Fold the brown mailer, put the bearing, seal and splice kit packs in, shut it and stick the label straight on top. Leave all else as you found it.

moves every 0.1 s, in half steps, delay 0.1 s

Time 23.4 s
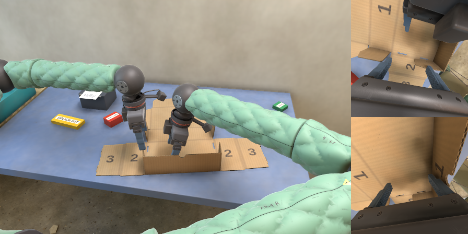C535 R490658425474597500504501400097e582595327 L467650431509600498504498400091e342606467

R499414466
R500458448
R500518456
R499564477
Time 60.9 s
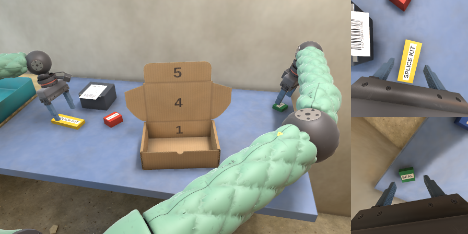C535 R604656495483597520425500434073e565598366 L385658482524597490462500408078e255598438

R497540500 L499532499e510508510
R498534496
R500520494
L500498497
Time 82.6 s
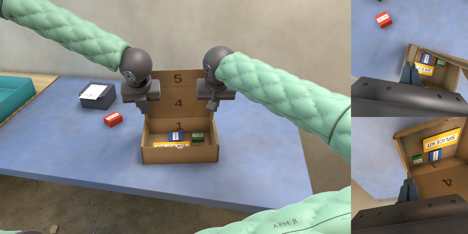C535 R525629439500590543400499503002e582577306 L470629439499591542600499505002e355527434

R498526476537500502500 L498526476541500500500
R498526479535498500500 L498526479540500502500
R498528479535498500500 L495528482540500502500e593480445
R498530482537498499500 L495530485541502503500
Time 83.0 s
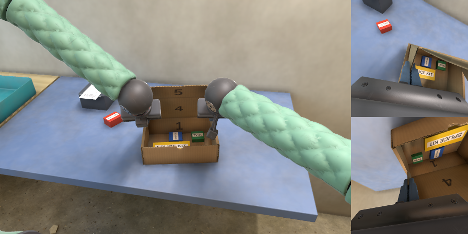C535 R525635435500575566400498503002e586590291 L470635435499576565600497505002e369519424

R498528484534496499500 L495530485538504503500
R498518490521496498500 L495518490526502502500
hold
R494498500
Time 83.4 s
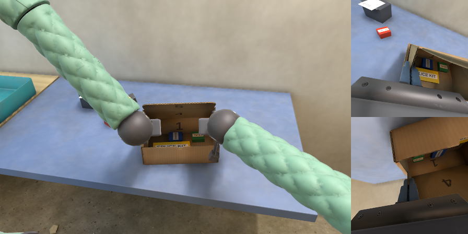C535 R525640433500559581400498501002e587601280 L470640432499561579600498502002e384516414

hold
L499498499
R498498496499500501500
L501498496
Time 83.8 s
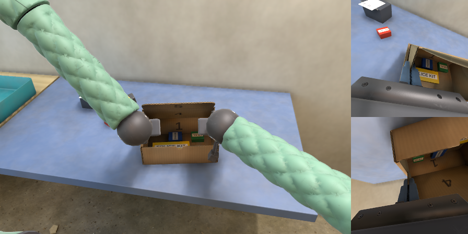C535 R525640433500560580400499501002e587601280 L470640432499561579600498503002e384516414

L501498496
hold
hold
R496496499499500499518
hold
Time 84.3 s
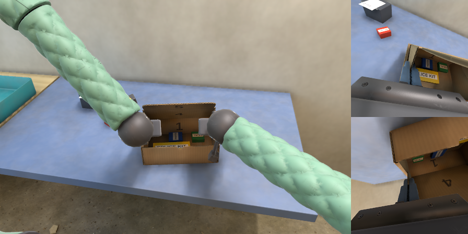C535 R525640433500560580400498501002e587601279 L470640432499561579600498503002e385516413

hold
L499498499501500501500
R499496499
R499484477
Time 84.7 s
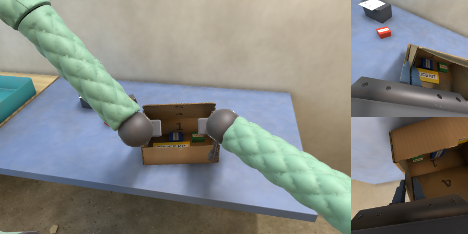C535 R525640433500560580400498501020e587601280 L470640432499561580600498503002e385516413

R500468453499500501500
R518454449492500500500
R544452465483498498500
R569456494474498498500e498484496
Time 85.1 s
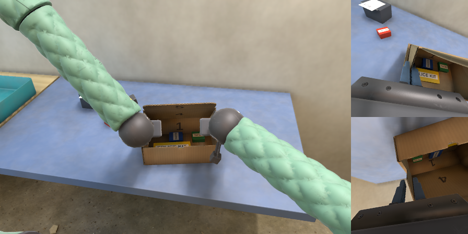C535 R527635425500562578400498501020e586604272 L470640432499560580600499503002e386517413

R583462518469496498500e501466525
R573470536466494498500e502448557
R551484545465492500540
R525492552466490501540
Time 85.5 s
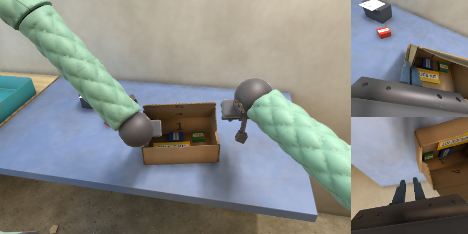C535 R542628428498577564400499498020e586598275 L470640432499560580600499503002e386516413

R510498556466488501540
R499502559468486502540
R493502562468484502540
R489506561466484501527e478448622
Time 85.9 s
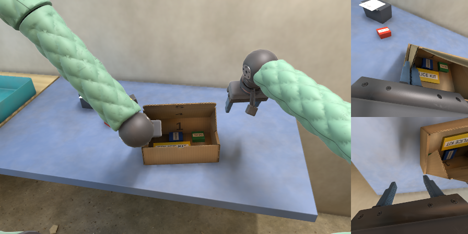C535 R546628439492590543401496490081e585586295 L470640432499560580600499503002e386516413

R485506557466484501500e472452622
R475506550469486504500e471464615
R462506544473484508500e472478605
R436510533478482512500e474490594
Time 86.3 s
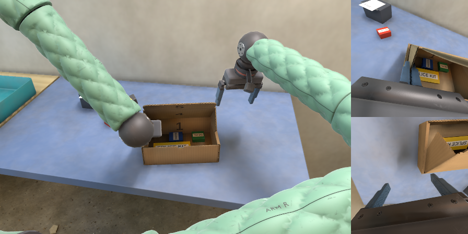C535 R543630452486597519402490480108e580576318 L470640432499560580600499503002e386516413

R410512525482482516500e476500587
R396514514484482517500e477508580
R390514509484482520500e478512573
R391514507485482519500e477514574
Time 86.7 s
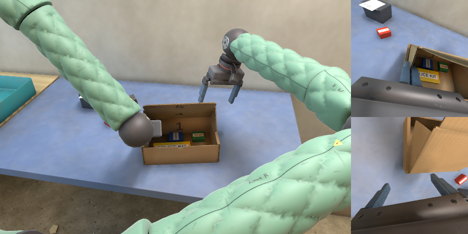C535 R527633457475597503408477470108e575574334 L470640432499560580600499503002e386516413

R388514507485482519500e474516577
R390514506485482519500e471520577
R390514506484482520500e470524576
R404518500486484517500e472526570
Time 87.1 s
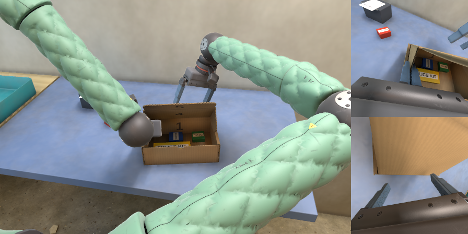C535 R504637459462592488416461462108e570575348 L470640432499560580600499503002e386516413

R422522492489488514500e480526553
R453526480495492509500
R478532471 L499498499501500499518
R495520476
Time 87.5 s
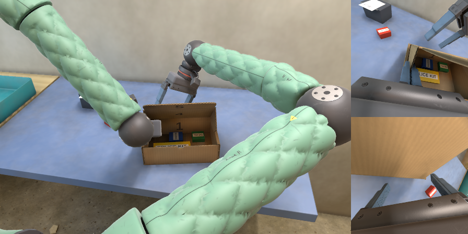C535 R488642458455586477425450458108e566579357 L470640432499560580600499503002e386516413

R498506487
hold
R499500499500500500500 L497496497
L498482476
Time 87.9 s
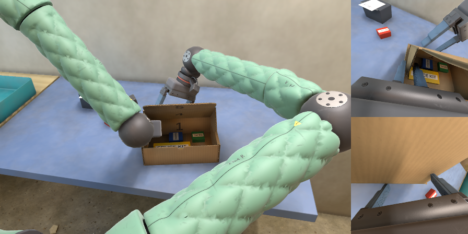C535 R488645455455586476425449458107e568581356 L470640432499560580600498503020e386516413

L500462448499500499500e502486480
L509448432492500500500e491482480
L522440433483500500480e482488496
L535440445472500501500e471504522
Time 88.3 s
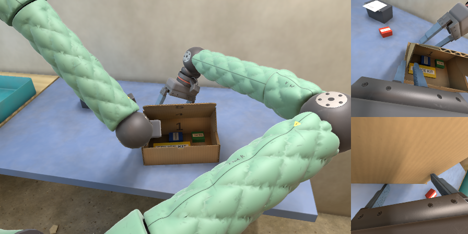C535 R488645455454586476425448458108e568581355 L471634423499562579600498503020e385512409

L546440458463502501500e469516539
L551442463459502500500e476528549
L553440465459502500500e484534551
L551442466459502500500e493540551
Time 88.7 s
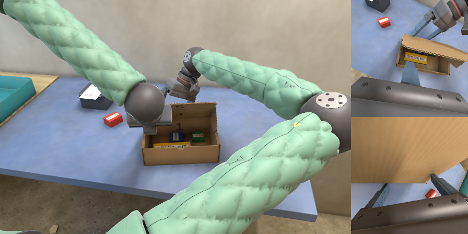C535 R488645455454586476425448458108e568581355 L480622413499579562600499502000e378513413

L550442470459502500500e500546552
L547446497459500500500e500556558
L543452530459500500500e499566565
L538458556462500500500e499572568
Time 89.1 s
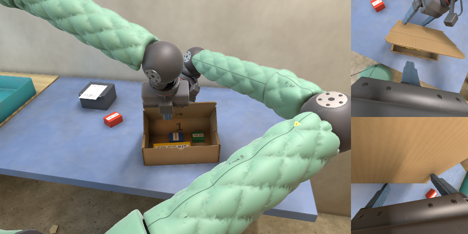C535 R488645455454586476425449458108e568581355 L491611409499593537600500501000e376520422

R497498500 L533464559466500498500e504568559
L519476538479500499500
L506486514
hold
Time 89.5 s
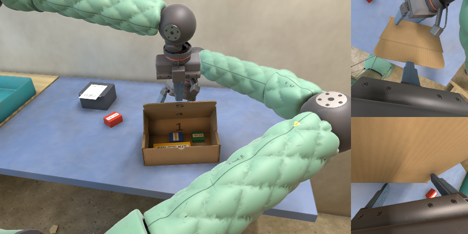C535 R488645455454586476425448458108e568581355 L498604420500599514600500501000e375531433

hold
L497498500500500500500
hold
hold
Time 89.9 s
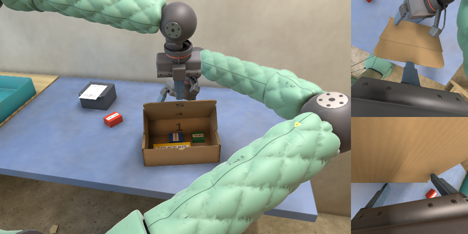C535 R488645455454586476425449458108e568581355 L498604419500599513600500501000e375531433

R497500500
hold
hold
hold
L504506504496496499500
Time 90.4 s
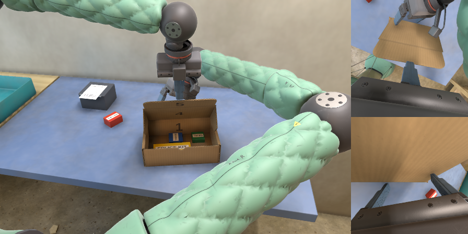C535 R488645455454586476425449458108e568581355 L498604420499599513600500501000e375531433

L510514510493494499500
R498494493501496499500 L508522500506496500500
R497488489501494499500 L502526483524498501500
L498536470535500500500e541464454
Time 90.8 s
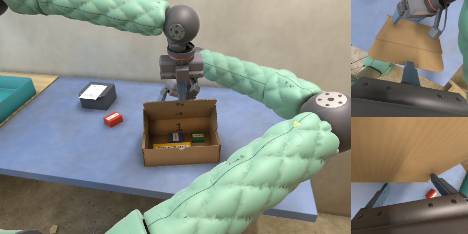C535 R488645455455586476425449457107e568581355 L500607421499599512600500504000e377533434

R498492493500498500500 L498544470538500500500
L497542483535500500500
L497540494528500502500
L496538504524500501500
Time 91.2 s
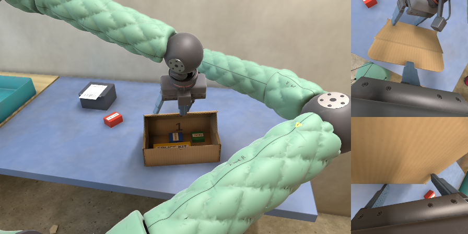C535 R488644454455586476427449455108e568581355 L500614414499593536600500504000e384524423

L496542507521500501500
L495552511516500501500
R497500494 L495560514e533524506
R497510494 L495556523496500499500e518538528
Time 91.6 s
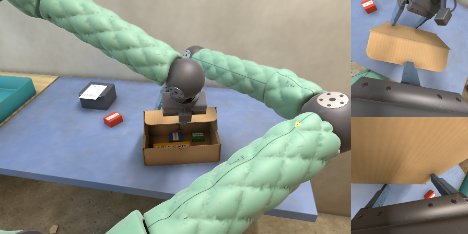C535 R488644454455586476427449455108e568581355 L500623415498587549600500504000e390523418

R497524494 L495548526487500499500e504548545
R497532494 L495542523479500499500e496558554
R496532493 L498544514476500499500
R496532493e496512513 L499540504476500499500
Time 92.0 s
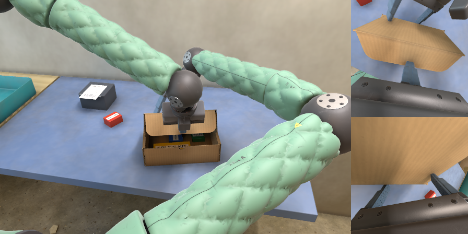C535 R488646454455586476427449455108e568582355 L500633419498591542600500504000e390529425

R496530493e496510513 L500536497479500499500
R496526493 L498530493486500498500
R496524493 L498524490
R496522493 L497520489
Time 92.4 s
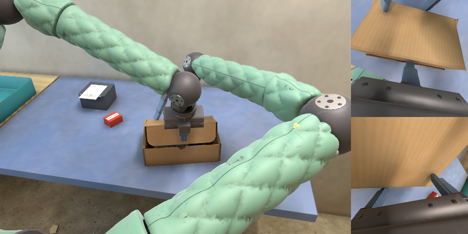C535 R488650454455586476427449455108e568583356 L500642418499596528600500504000e388538433

R496522493 L498516490
R496524493 L498510490
R497526494 L498500487
R496526496 L499480475
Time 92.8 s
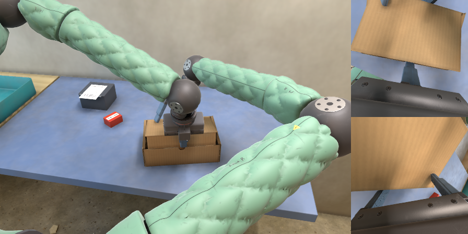C535 R488652454455586475427448455109e569584356 L500646417499596528600500504000e390540433

R496522496 L498464470497500500500
R497516497 L493470510489500500500
L486490558480500501500e462546552
L486520564482500499500e472554550
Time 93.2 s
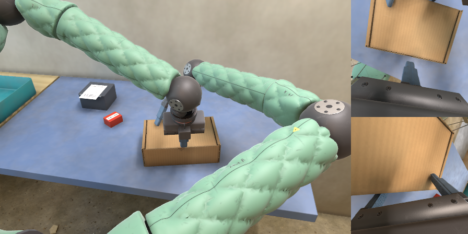C535 R488655454454585475427448456108e569586356 L500641414499597525600500504000e388539433

R496508499 L492540534
L499538507
L499520499
L497512497
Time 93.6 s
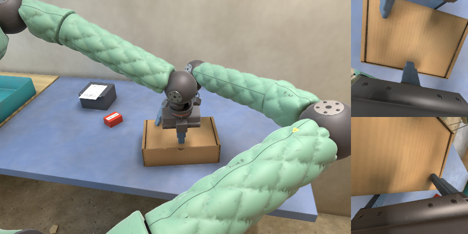C535 R488656454454585474427447456109e569587356 L499647423499599517600500504000e384546440

L497510497
L499508499
hold
hold
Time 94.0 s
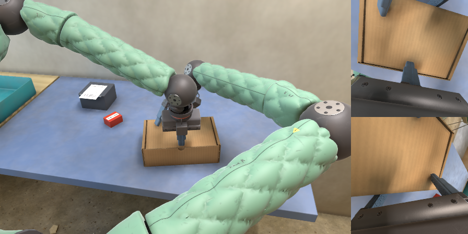C535 R488656454454585475427447456108e569587356 L499649423499599517600500504000e385547440

R496476502e490486510 L497474494
R496442504e488474510 L496442493
R496408507e487462505 L484424499503506503500
R499398504501498496500e487464505 L468430511507514507540
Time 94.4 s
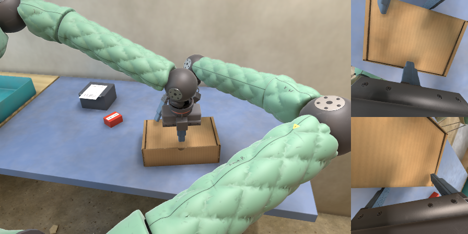C535 R488649455455585475427448456108e568584356 L499642422499599517600500503000e383545439

R511424500505490494500 L450458527512522511540
R525458496508480494460 L438480546513528515540e466490507
R539486490513472493460 L432496554513532518540e463494510
R546496489515466492460 L431496556516534518520
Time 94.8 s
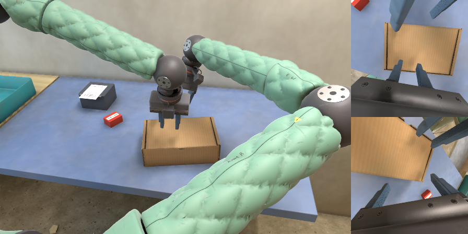C535 R492636454460588475430453447102e567577354 L488635429494597525599509487047e376539438

R546498486517466491460 L429494551516532518500
R545498485515466490461 L426492552516532518500
R545496485515466490500e507502487 L426494552515532517500e455494507
R546498486515466490500e508502486 L428494553515534517500e455492504
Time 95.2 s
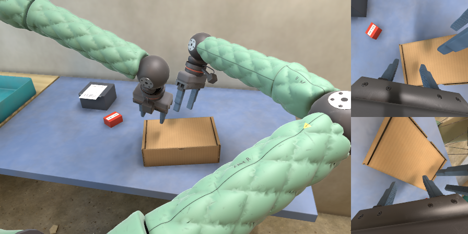C535 R502636452472593477442464427068e570578350 L474634440490592538591524466056e365536439

R546498486515466490500e511506483 L429492554516534518500e453494506
R546498486515466490500e512510481 L431494553516532518500e453498506
R546498486515466490500e512510478 L428494553516532518500e451498506
R546498486517466491500e514510477 L427494554516532518500e445498503
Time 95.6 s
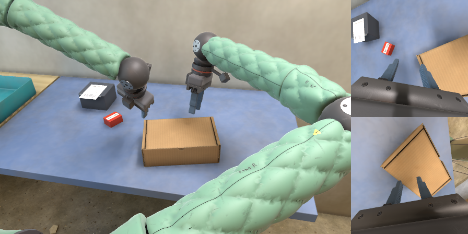C535 R512636449483597482461477411030e572577344 L460634452489586550577539449056e353532439

R543498486517468491500 L429494551515532517500e446500504
R546498486515468490500 L431494550513532518500e445502503
R549498486515466490500 L431492553516534518500e441502502
R546498486514466491500 L429496554516532518500e438504502
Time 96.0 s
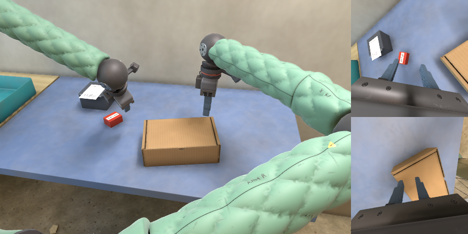C535 R522636447493599491482489402030e576579337 L445633463492579561557554438056e339530439

R543498486514468491500 L428494553515532517500e434504500
R538498489514472491500 L428494553515532517500e426510502
R521498492508482494500 L429494551516532518500e414540518
L429496551516532518500e398572533
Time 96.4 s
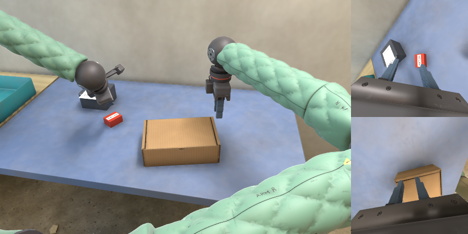C535 R531637444500600500503500400030e579581328 L431632474499571570534566433056e323530437

L429496554515532517500e389578530
L428494556515534517500e387578520
R500496497 L431494550515532517500e393574509
L433494547515530517500e397578504
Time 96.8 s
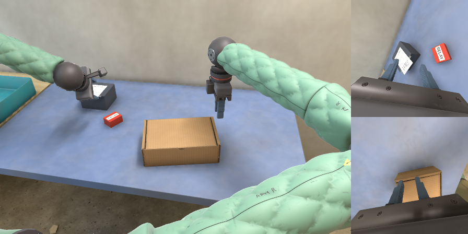C535 R531637445500600500505500400030e579581327 L417632485508564577509576436056e299544441

L438504546515530517500e402582501
L445516541513526512500e415586502
L464540526509516508500e450586516
L485554510
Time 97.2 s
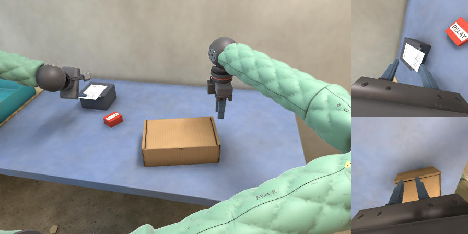C535 R531637444500600500504500400030e579581327 L405634494517558580489582443056e278559440

L497542500
hold
hold
hold
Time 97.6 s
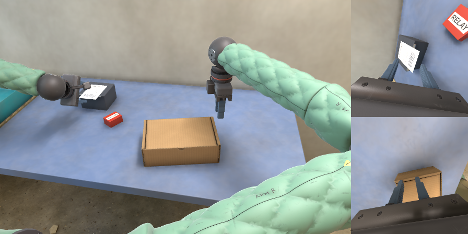C535 R531637444500600500504500400030e579581327 L404641495517557580488582444056e276567443

hold
hold
L499498501
R500496497 L497496503
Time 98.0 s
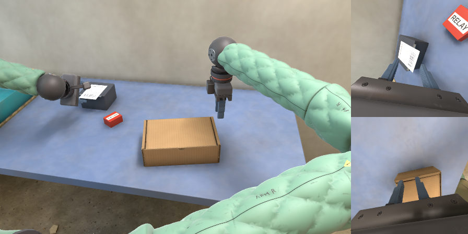C535 R531637444500600500504500400030e579581327 L404641495517557580488582444056e276567443

hold
hold
L497498497
hold
L497502506500502500500
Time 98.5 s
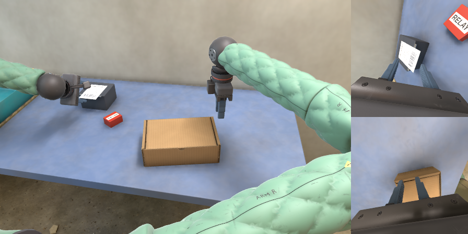C535 R532636444500600500504500400030e580581327 L404641495517557580488582444056e275567443

L498510520500504500500
L499516530500504500500
L502518530
L503512520
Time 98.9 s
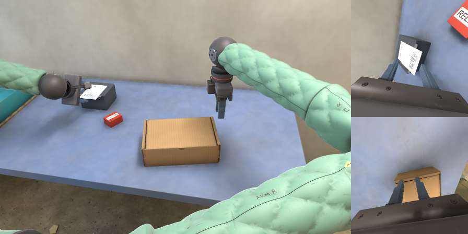C535 R532636444500600500504500400030e580581327 L404643500519557580487582444056e275569443

hold
R497496497
L497496497501500499460
L499498499501500499460
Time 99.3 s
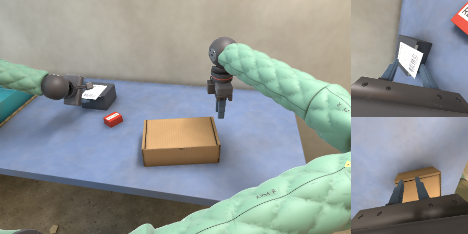C535 R531636444500600500504500400030e580581327 L405645502519557580487582444056e276571444

L499498499500500500460
L497496500500500500464
hold
hold
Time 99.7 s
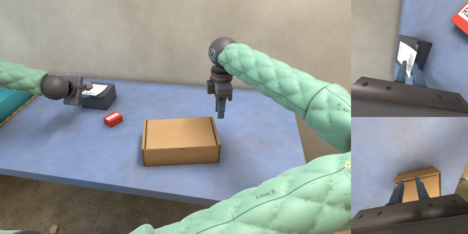C535 R531636444500600500504500400030e580581327 L404645502519557580487582444006e276571444

L499494499
L500476500e508488500
L500456503e505478494
L500442503e503476491
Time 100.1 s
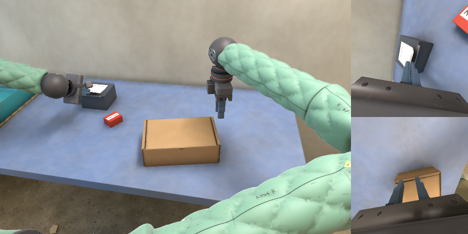C535 R531636444500600500504500400030e580582327 L405642502519557580487582445000e276570444

L501436499e503476491
L514428485e514466494
L530426468500498500500e534458499
L557450449500494500500e567460517
